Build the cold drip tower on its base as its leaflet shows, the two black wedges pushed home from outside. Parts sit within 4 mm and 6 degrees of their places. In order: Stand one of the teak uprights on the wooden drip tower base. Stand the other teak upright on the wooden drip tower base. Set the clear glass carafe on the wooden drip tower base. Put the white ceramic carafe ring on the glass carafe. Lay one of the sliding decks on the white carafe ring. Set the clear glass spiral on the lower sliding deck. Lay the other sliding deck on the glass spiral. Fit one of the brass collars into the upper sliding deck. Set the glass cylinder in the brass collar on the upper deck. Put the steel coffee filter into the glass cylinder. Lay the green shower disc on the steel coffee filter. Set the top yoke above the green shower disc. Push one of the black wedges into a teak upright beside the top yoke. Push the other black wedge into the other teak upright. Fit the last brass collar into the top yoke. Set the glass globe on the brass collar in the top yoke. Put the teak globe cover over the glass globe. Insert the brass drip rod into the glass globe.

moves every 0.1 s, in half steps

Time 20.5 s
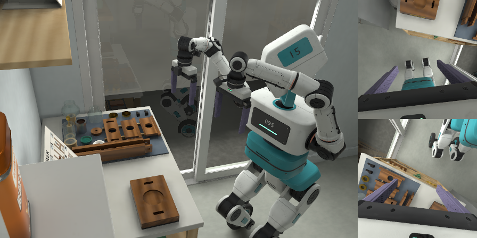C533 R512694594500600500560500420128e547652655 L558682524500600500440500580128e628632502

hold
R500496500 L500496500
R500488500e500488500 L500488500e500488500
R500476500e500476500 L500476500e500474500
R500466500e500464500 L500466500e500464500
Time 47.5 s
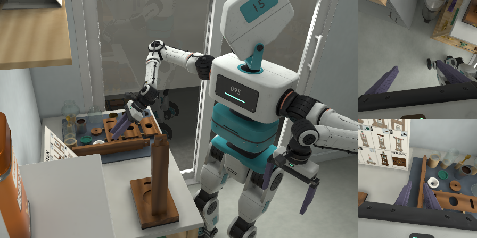C533 R431732564437574478468501595038e479657649 L594698440500600500430500572128e667645449

R468544533501504514500
R487538515
R495522503
hold
R501500499
hold
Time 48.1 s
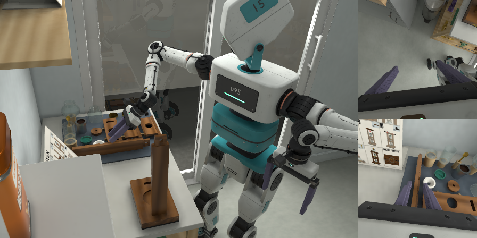C533 R428739567433571479469500595038e479658649 L594698440500600500430500572128e667645449

hold
hold
R494514497
R488530495
R487542496500500503500
R489546498
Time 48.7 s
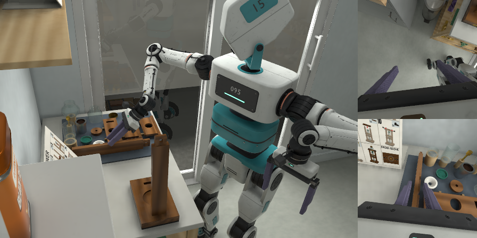C533 R427743566433571478469500595038e477661646 L594698440500600500430500572128e667645449

R493544499
R496540499
R499534499e489508485
R500528500
R500514500
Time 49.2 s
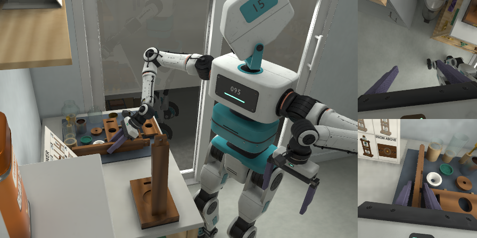C533 R425755566432570478469500595038e475664642 L594698440500600500430500572128e667645449

hold
hold
R500500500
R500500500500500500462
hold
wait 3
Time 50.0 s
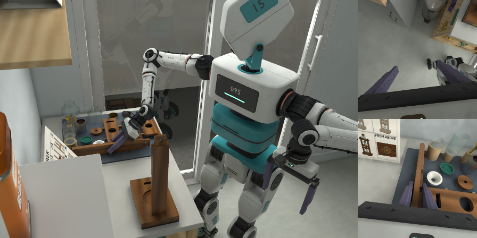C533 R425756566432570478469500595020e475665642 L594698440500600500430500572128e667645449

hold
R500496500
R500478500
R499452499
R500430497
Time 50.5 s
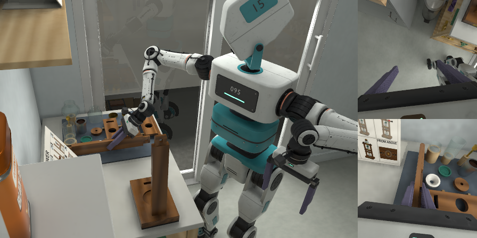C533 R425749566433571479469500595020e476663644 L594698440500600500430500572128e667645449

R503416494499502499500
R512414478493508496500
R520418459487514494500
R528430442484520491500
R534438431481526488500
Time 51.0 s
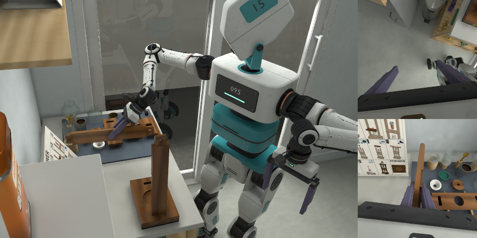C533 R430728556435573480483511598020e475659644 L594698440500600500430500572128e667645449

R536442430478526486500
R535442434478526486500
R532440440478526488500e468494442
R531440444478526488500
R528440450477526487500
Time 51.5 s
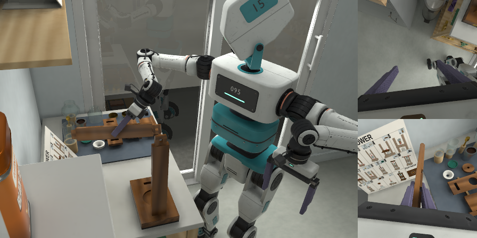C533 R440712539440578481511532594020e466660627 L594698440500600500430500572128e667645449

R527440455475526489500
R526440459477526490500
R525440463477526490500
R521438468474526490500
R520438472474524490500
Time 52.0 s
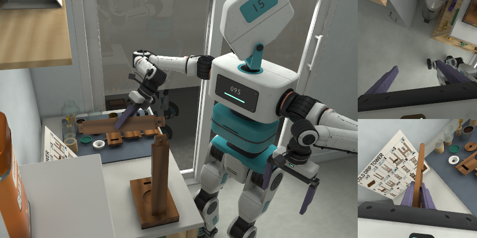C533 R446697530443579478536548580020e462657615 L594698440500600500430500572128e667645449

R520438478475524491500
R517440481475526491500
R516440482475526491500
R515440486474526493500
R515440489474526493500e498474487
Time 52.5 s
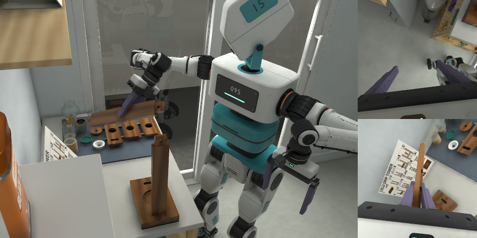C533 R451679524444578473559561552020e461653608 L594698440500600500430500572128e667645449

R515444489475526491500e501458490
R515448489475526491500e504450493
R516454488476526494500e504450498
R516462488476526494500e505456494
R515468489475526491500e505466494
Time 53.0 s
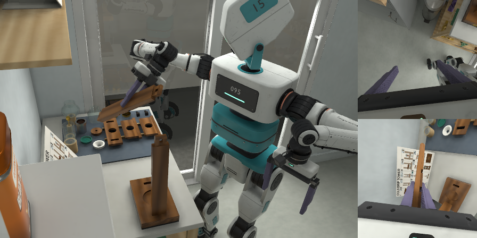C533 R455667521442575469572565523020e462641605 L594698440500600500430500572128e667645449

R516476488475526491500e505470491
R516482488477526493500e504478487
R516488488477526493500e505476488
R515494486475528491500e505478488
R518502486475528491500e503488481
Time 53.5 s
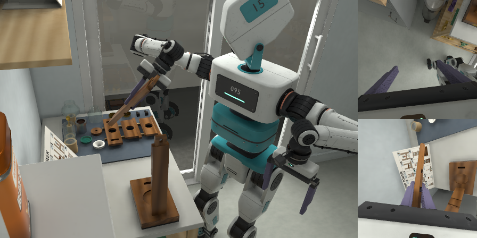C533 R459663518440573468579559485020e463634602 L594698440500600500430500572128e667645449

R518510486477528493500e502490480
R516518488477528493500e503486481
R516524488478528491500e502494477
R518530486478528491500e500500473
R518538486478528491500e504494471
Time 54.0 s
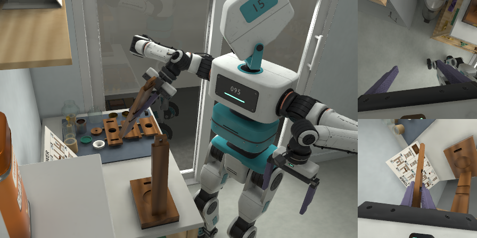C533 R464670514436571469575546452020e463632596 L594698440500600500430500572128e667645449

R519544488478528491500e503498470
R518548489478530491500e501506466
R518552486480530490500e504500463
R518554486480528490500e506498463
R518554486478528491500
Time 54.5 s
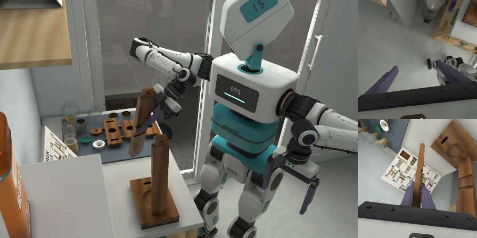C533 R469684510434570473560527425020e464632587 L594698440500600500430500572128e667645449

R519556488478530491500e503514457
R519556488478530491500e509508454
R519554488480528493500e507514456
R519552490481526491500e508518458
R518546495481526491500e509508465
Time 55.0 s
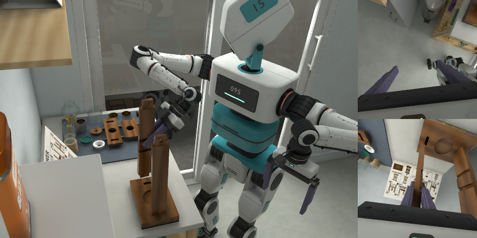C533 R474700507433570477539506408020e466637575 L594698440500600500430500572128e667645449

R516532506487520494500e506506478
R515516513493512496500e501504493
R509506511
R503500505499502499500
hold
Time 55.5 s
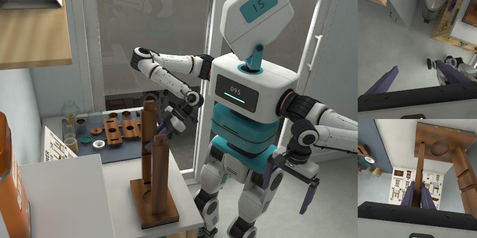C533 R476703509433571478531500405020e467638572 L594698440500600500430500572128e667645449

hold
R500500500
hold
hold
R500498500499500501500
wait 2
R501504499
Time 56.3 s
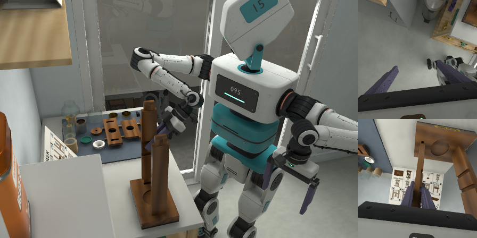C533 R476703509433571478531500405020e466638572 L594698440500600500430500572128e667645449

R501508499
R501516499
R500520500
R501512501
hold
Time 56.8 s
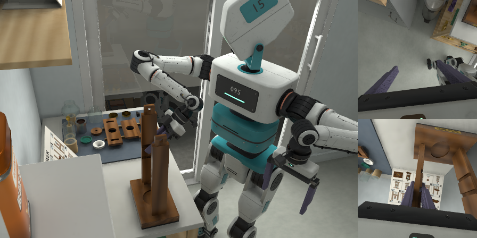C533 R476707509433571478531500405020e466640571 L594698440500600500430500572128e667645449

hold
hold
R500508500
R500518500
R500520500
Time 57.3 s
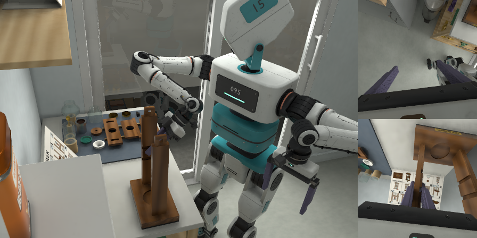C533 R476709509433571478531500405020e466642570 L594698440500600500430500572128e667645449

R500516500
R500510500
hold
hold
R500502500500500500518
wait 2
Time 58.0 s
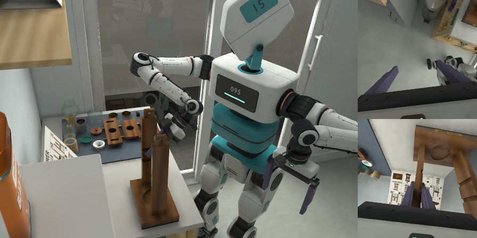C533 R476712509433571478531500405024e466643570 L594698440500600500430500572128e667645449

hold
hold
hold
hold
hold
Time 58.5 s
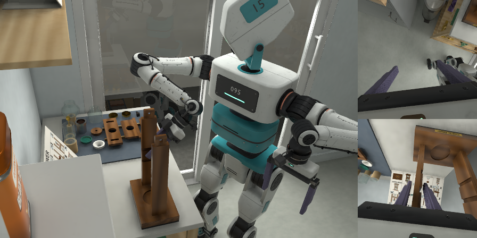C533 R476712509433571478531500405038e466643570 L594698440500600500430500572128e667645449

hold
hold
hold
hold
R520494507500500500540e505492488
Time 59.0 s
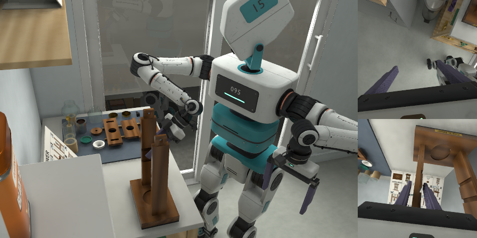C533 R476712509433571478531500405038e466643570 L594698440500600500430500572128e667645449

R542486513500500500540e516472474
R562480518500498500540e532446459
R572474521500500500540e548424449
R560458516500500500540e550414465
R542442508503500500530e545412489
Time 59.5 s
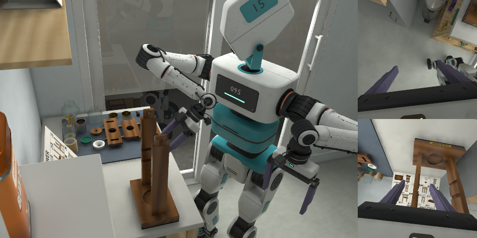C533 R490706513433570477532499405081e475627560 L594698440500600500430500572128e667645449

R524426500e532424512
R513416498504498498500e527422535
R507412501507494498500e520430550
R503410505508492500500e506450556
R492414515513486498500e494468567
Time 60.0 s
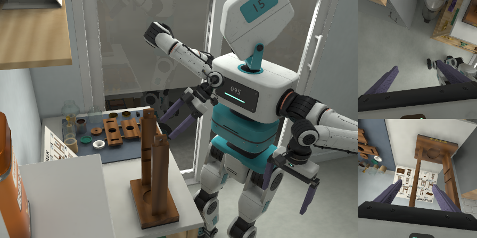C533 R495682514434572478536504407100e482608570 L594698440500600500430500572128e667645449

R484420524517480499500
R478436531520478499500
R471454536523476499500
R467470537524476500500
R465482539524474500500
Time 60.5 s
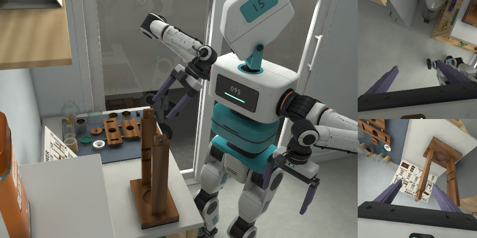C533 R489666522440577478555520419100e476608590 L594698440500600500430500572128e667645449

R464492540525474499500
R461498543525474499500
R460502545527474500500
R460506545527474500500
R457512545524474500500
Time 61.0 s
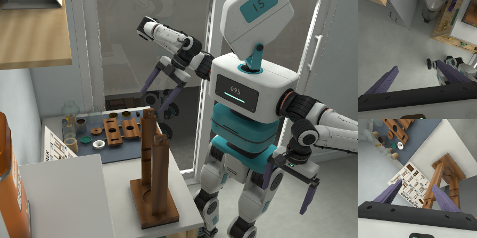C533 R478666534447583483574536443100e471616606 L594698440500600500430500572128e667645449

R452518548524474500500e491538561
R449526551527474500500e493540558
R446532551527474500500e496544555
R441540552527474503500e497548554
R439546553527474503500e500550554
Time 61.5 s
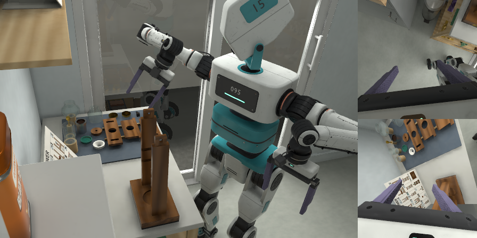C533 R464674548450586491585546473100e469629623 L594698440500600500430500572128e667645449

R436552553527474503500e503552551
R434554553527474503500e509548551
R434556553527474503500
R435554555527474503500
R435552555527474503500
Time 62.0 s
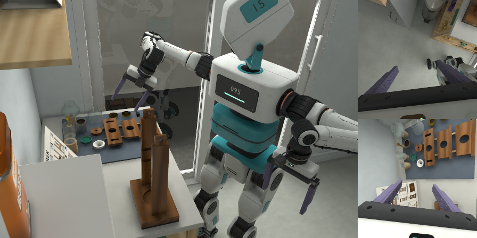C533 R446689563450587501587549508100e472642636 L594698440500600500430500572128e667645449

R437552556526474504500
R438550557526474504500
R440548561527474503500
R441546563527474503500
R443544564526474504500
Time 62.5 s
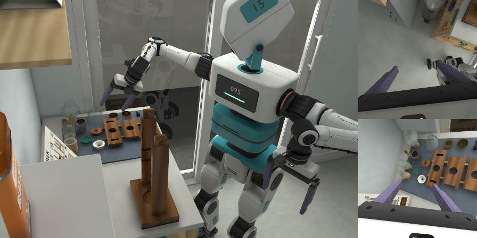C533 R429703580448585510580545541100e478652647 L594698440500600500430500572128e667645449

R443540567526474504500
R446540570527474503500
R447538571526474501500
R449536572524474503500
R452532575526474504500
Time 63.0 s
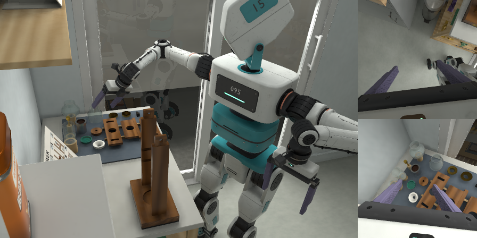C533 R414714599443580516565532569100e486657655 L594698440500600500430500572128e667645449

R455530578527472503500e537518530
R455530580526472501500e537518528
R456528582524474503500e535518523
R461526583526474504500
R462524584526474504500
